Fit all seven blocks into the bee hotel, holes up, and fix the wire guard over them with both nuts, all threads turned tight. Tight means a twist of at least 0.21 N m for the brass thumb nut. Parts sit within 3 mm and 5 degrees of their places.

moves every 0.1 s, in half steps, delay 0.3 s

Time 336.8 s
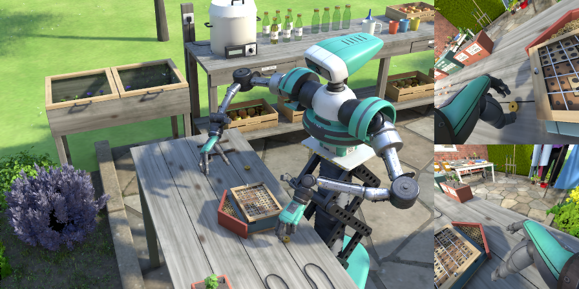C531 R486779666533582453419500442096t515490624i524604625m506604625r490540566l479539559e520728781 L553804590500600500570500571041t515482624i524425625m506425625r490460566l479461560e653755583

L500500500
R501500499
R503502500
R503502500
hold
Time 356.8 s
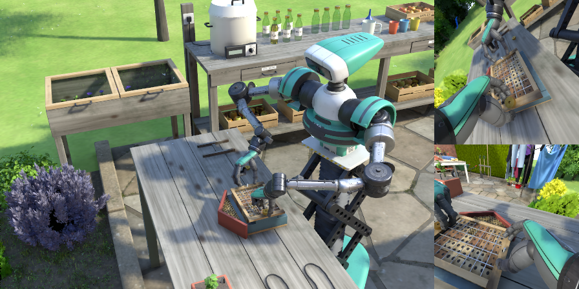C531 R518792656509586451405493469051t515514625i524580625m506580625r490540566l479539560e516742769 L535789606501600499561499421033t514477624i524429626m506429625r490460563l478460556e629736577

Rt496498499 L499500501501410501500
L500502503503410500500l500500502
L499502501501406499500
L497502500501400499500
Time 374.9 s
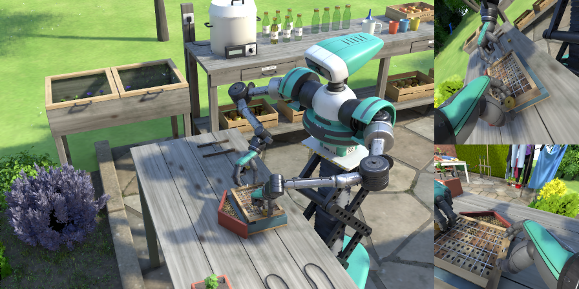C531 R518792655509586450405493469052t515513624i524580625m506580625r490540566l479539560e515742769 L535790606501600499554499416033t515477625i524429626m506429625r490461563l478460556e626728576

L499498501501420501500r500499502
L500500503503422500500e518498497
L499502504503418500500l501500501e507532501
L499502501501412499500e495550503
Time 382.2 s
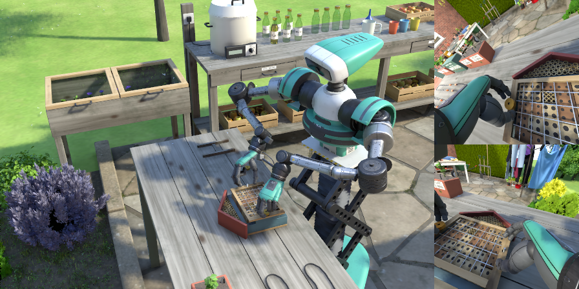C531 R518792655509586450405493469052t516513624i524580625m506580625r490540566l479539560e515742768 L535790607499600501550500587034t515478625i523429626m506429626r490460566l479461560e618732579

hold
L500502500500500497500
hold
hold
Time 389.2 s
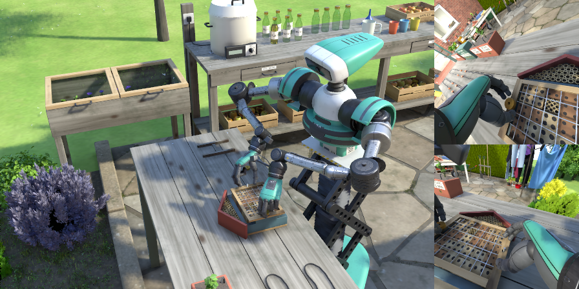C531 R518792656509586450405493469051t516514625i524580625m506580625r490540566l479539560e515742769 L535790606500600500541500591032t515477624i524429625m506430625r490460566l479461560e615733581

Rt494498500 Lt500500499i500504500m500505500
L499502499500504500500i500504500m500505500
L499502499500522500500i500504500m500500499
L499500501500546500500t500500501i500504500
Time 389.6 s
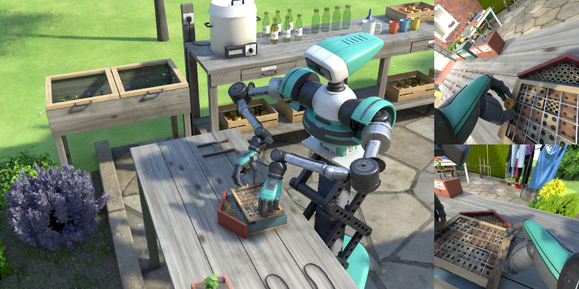C531 R518792655509586450405492469052t516513624i524580625m506580625r490540566l479539560e515742768 L535790606500600500541500591024t515475625i524435625m506437626r490460566l479461560e615733581

L499500501500578500500t500498500i500501500m500503499e564480476
L500500500501602501500t501493499i499503499m500506499r500500499l500500499
L500500500501614501500t501489497i499505498m500507498r500500497l501500497
L500498500501616501500e566472486
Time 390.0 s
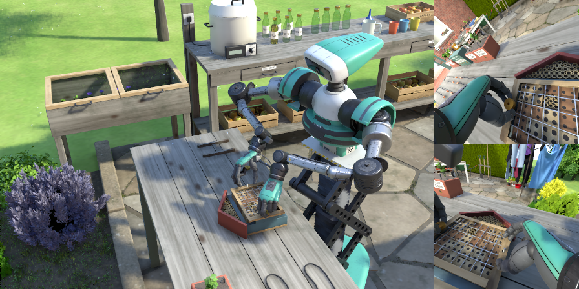C531 R518792655509586450405493469052t516513624i524580625m506580625r490540566l479539560e515742768 L535790606500600500561500579023t515475625i524437626m506437625r490460566l479461560e622732578

L500498500500604503500t499491498i499506498m500506498r500500497l501500497
L499498499500590503500r500500497
L500498497500584503500m500507497l500500498
L498498496501582501500r500500497l500500498
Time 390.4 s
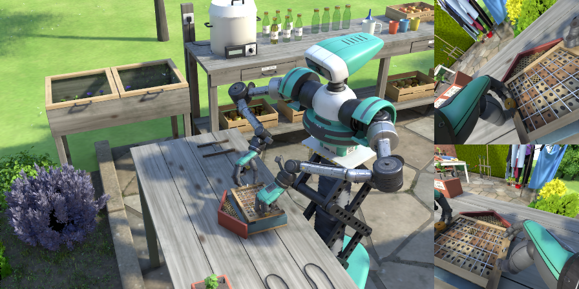C531 R518792655509586450405493469052t516513624i524580625m506580625r490540566l479539560e515742769 L535791606502600499599499512020t516473624i524437625m506439625r490460563l479461557e636727575

L498498496500582500500
L497498497500588500500t498492498r500499497l500499498e464530508
L500500497500602500500
L500500497500612500500
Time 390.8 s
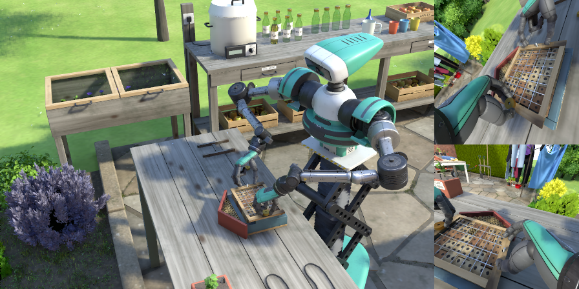C531 R518792656509586450405493469052t516513624i524580625m506580625r490540566l479539560e515742768 L535791607501600499588499453019t517473624i524437625m506439625r490460560l479461554e634727575

Rt493498500 L500500497500618500500t497492498r500499499l500499498
L500500497501608499500
L500500497501584499500
L500500497501554499500t497493498r499499499
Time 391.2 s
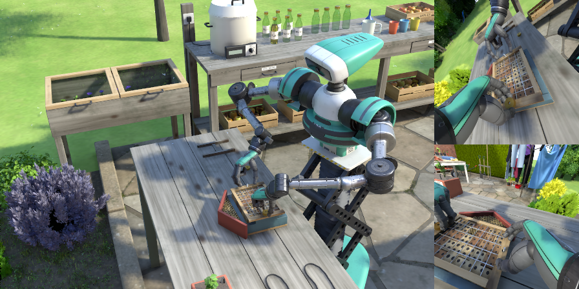C531 R518792656509586450405492469052t516513624i524580625m506580625r490540566l479539560e515742768 L535791607499600499534499406019t517472624i524437626m506439625r490459557l479459552e619734579

L500500497499526499500
hold
L500500497499502499500
hold
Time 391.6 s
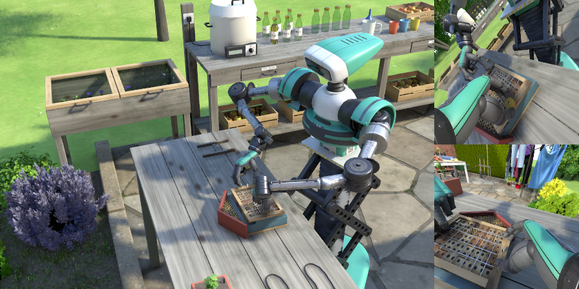C531 R518792655509586450405493469052t516513624i524580625m506580625r490540566l479539560e515742768 L535791607499600501482501402020t516472624i524437626m506439625r490458556l478459551e609735584

L498500496500510500500
L498500496500532500500
L500500497499548499500e458490524
L500500497499556499500
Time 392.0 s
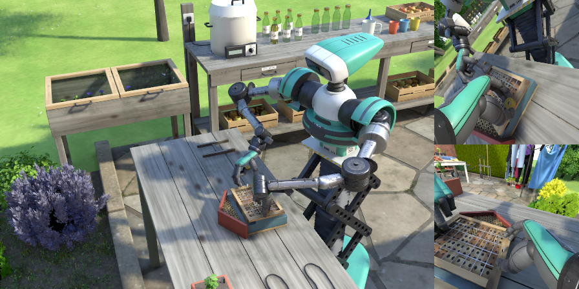C531 R518792655509586450405492469052t516514624i524580625m506580625r490540566l479539560e515742768 L535791607499600500480500402020t516473624i524437625m506439625r490458556l478459551e608735584

L498500496499546499500
L498500496499526499500
hold
hold
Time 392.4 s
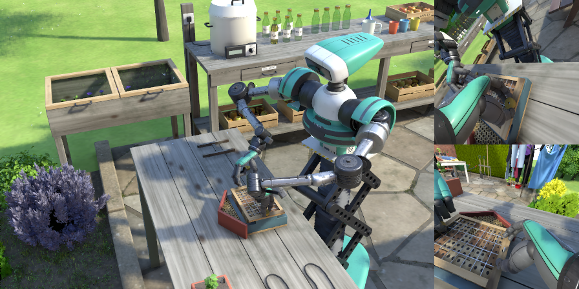C531 R518792656509586450405492469052t516513624i524580625m506580625r490540566l479539560e515742768 L535791607499600500449500414020t516473624i524437625m506439625r490458556l478459551e600733589

Lt497494499i499505499m500506498
L500498494500496497500t499498499i500502499m500502499
L500496494500482497500t500501500i500499500m500499500
L498498496500460500500t500501500m500499500
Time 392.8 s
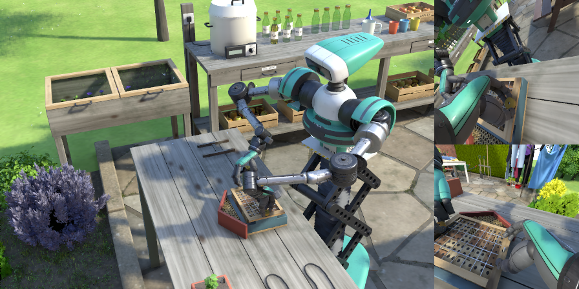C531 R518792656509586450405492469052t516514624i524580625m506580625r490540566l479539560e515742768 L535791607499600500444500417020t516473624i524437626m506439625r490458556l478459551e599733590

L500498497500430500500t500502500i500499500m500499499e556502464
L500498497501404499500t500503500i500499499m500499499
L498498496503392500500t500505500i499495499m500495499r500500501l500500501
L500500497503388500500t500503501i499494500m500492500r500500503l500501503e601498458
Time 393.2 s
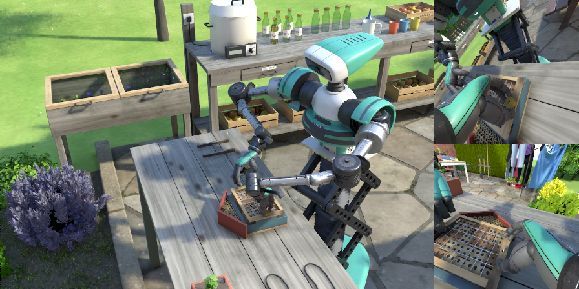C531 R518792655509586450405493469052t516513624i524580625m506580625r490540566l479539560e515742768 L535790607499600499468499405024t516474624i525434626m506436626r490458556l478459551e605734586

L499498499503388500500t500501500i499496500m501494500r500501503l501503504
L499498499503390500500i500499500m501498500r500502506l501502505
L500498500501396501500
L499498501501404501500r500500504l501500502e554472487
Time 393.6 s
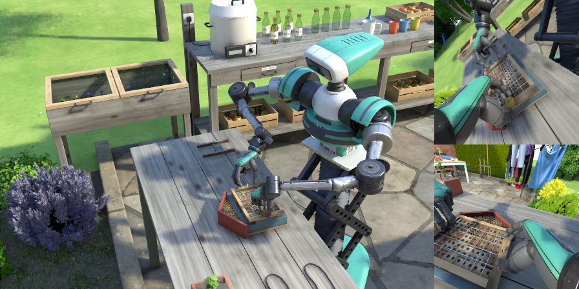C531 R518792655509586450405493469052t515513624i524580625m506580625r490540566l479539560e515742768 L535790606500600499544499410034t515478624i524429625m506429625r490458559l478460554e624733578

L499498501503412503500r500500502l500500502
L500500503503416500500r500500502e524498497
L502500504501416499500l500500502e513530503
L499502501501406499500r500500501e498552509
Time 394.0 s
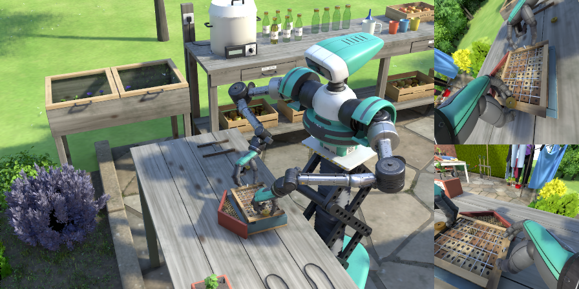C531 R518792655509586450405493469051t516514624i524580625m506580625r490540566l479539560e515742768 L535790606500600499591499460033t516477624i524429625m507429625r490459564l479461558e636729575

L497502500501396499500
L496502499501390499500
L496500499499390499500
Rt493497499 L499502499499410499500
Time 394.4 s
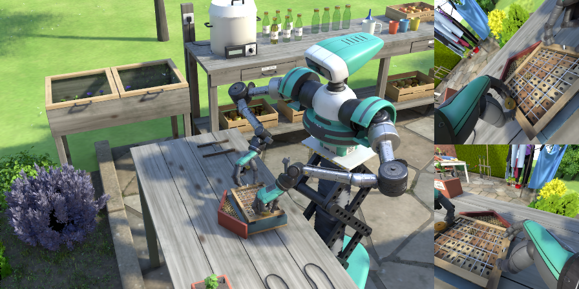C531 R518792655509586450405492469052t515514624i524580625m506580625r490540566l479539560e515742768 L535790607501600500597499525033t516477624i524429625m507429625r490459566l478461559e636736576

L499502499499438499500
L501502499500466497500
Rt493498500
hold
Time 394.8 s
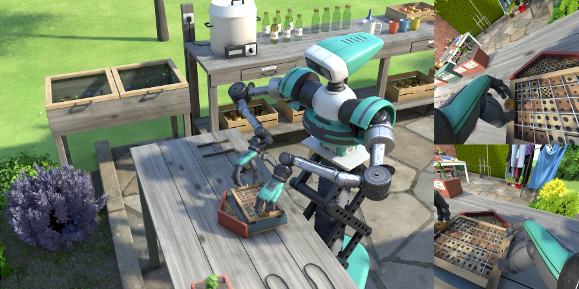C531 R518792655509586450405493469052t516513624i524580625m506580625r490540566l479539560e515742768 L535790606499600500564500577033t516477624i524429625m507429625r490459566l478461559e624742580

hold
Rt493498500 L497502500t499499500i500502500m500502500
L497504500t499497500i500504500m500504500
Li500504500m500504500
Rt493499500 Lt500497500i500504500m500504500
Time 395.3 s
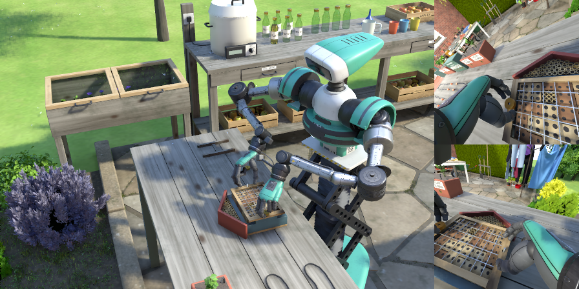C531 R518792655509586450405492469052t516513624i524580625m506580625r490540566l479539560e515742768 L535790606500600500559500581033t516477624i524429625m507429625r490459566l478461559e622742581

Lt500497500i500504500m500504500
L499502499500502500500i500504500m500504500
L499502499500516500500t500502500i500504500m500504500
L499500499500532500500i500504500m500499500
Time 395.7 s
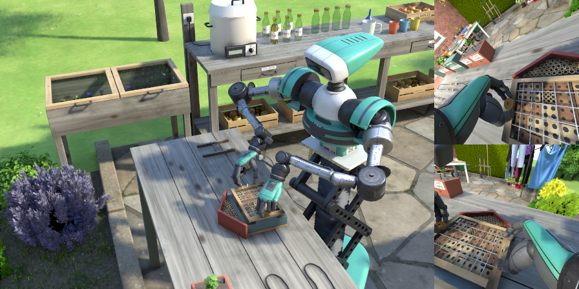C531 R518792655509586450405493469052t516513624i524580625m506580625r490540566l479539560e515742768 L535790606500600500559500581025t515474624i524434625m507434625r490459566l478461559e622742581

L500500500500544500500i500505500e537482485
L500500500499550501500t500497500i499501500m500502500
L500500500499548501500t501490498i499504498m499506498r500500499l501499498
L500500500501542501500t501484496i498507497m499509497r500500497
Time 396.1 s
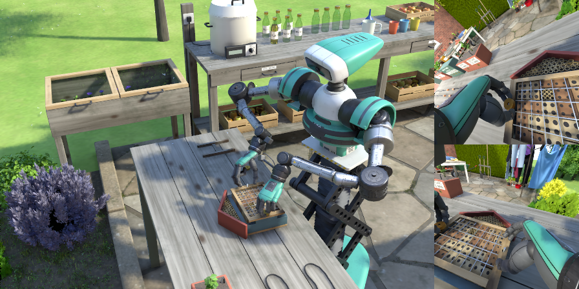C531 R518792655509586450405493469052t516514624i524580625m506580625r490540566l479539560e515742768 L535790606501600500571500571024t515476624i524438626m507436625r490459566l478461559e626741579

L499500499501526501500t501483495i498510496m499509496l501500497
Lt500487497i499509497m500507498r500500497l501500497
Lt499490498i499507498m500504499r500500497
Lt499489497i499507498r500500497l500500498
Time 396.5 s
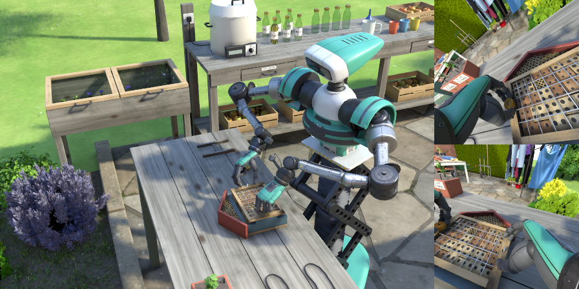C531 R518792655509586450405493469052t515513624i524580625m506580625r490540566l479539560e515742768 L535791606500600500589500545020t516473624i524437625m506438625r490459564l479460558e633739577

L500500500500502500500t499485496i498508497m500506497r500500497l500500498
L499500499500512500500t499484495i498509497m500507497l500500498
L499500499500522500500r500499497l500499498
L499498499500528500500t498484496i499510497
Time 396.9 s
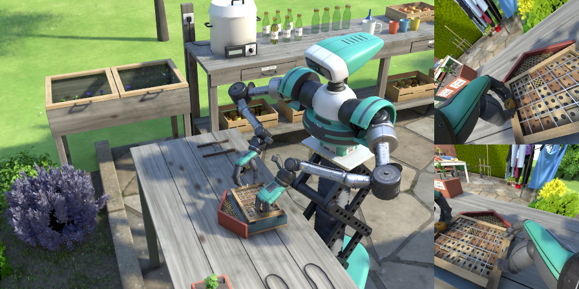C531 R518792655509586450405493469052t516513624i524580625m506580625r490540566l479539560e515742768 L535791606500600500590500543020t516473624i524438625m505438625r490460560l479461554e633739577

L499498499500526500500l500499499
L499498499500518500500
Lt496485495i498509497r500499499l500499499
hold
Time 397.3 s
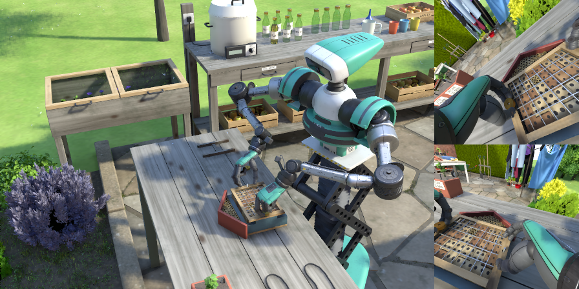C531 R518792655509586450405493469052t515514624i524580625m506580625r490540566l479539560e515742768 L535791606500600500596500529018t517472624i524438625m505439625r490459557l478460552e636738577

hold
Rt493498500 L499500499500512500500
L499500499500522500500t495485495m501507497r499499499
L499498499500528500500
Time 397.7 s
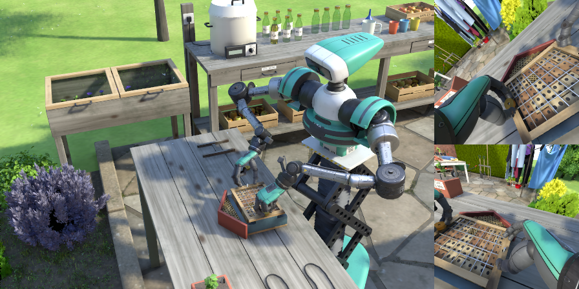C531 R518792655509586450405493469052t516514624i524580625m506580625r490540566l479539560e515742768 L535791606500600500597500524018t517472624i524438625m505439625r490458556l478459551e636737576

L499498499500528500500
L499498499500518500500t494485495m500506497
hold
L499498499501502501500
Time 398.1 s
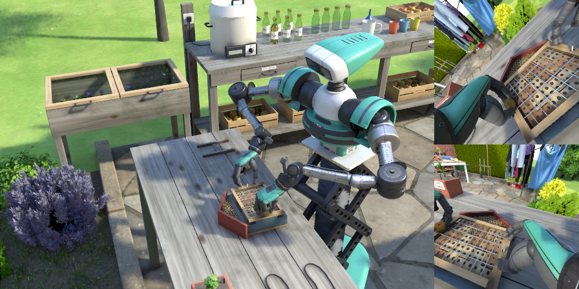C531 R518792655509586450405493469052t515513624i524580625m506580625r490540566l479539560e515742768 L535791606500600499600500509019t517472624i524438625m506439625r489457556l478458551e638736576

hold
Lt493484495
L499498499500502500500
Rt494498500 L499498499500512500500
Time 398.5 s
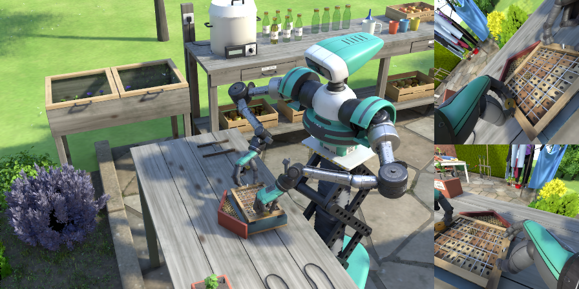C531 R518792655509586450405493469052t516513624i524580625m506580625r490540566l479539560e515742768 L535791606500600500600500504019t517472624i524438625m505439625r489457556l478458551e638736576

L499498499500524500500
L499498499500528500500e500488497
L499498499499528501500
L499498499499518501500
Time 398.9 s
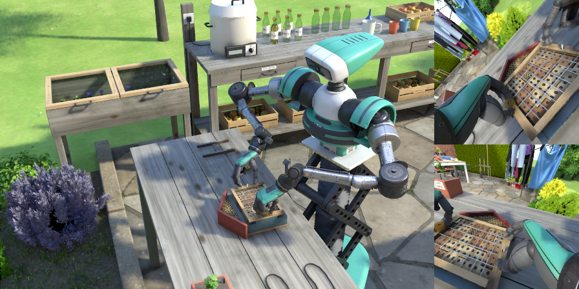C531 R518792655509586450405493469052t516513624i524580625m506580625r490540566l479539560e515742768 L535791606500600500600500498019t515472624i524438625m505439625r489457556l478458551e638736576

L499498499500508500500
hold
L497498500
Lt495488497i499507498m501504498
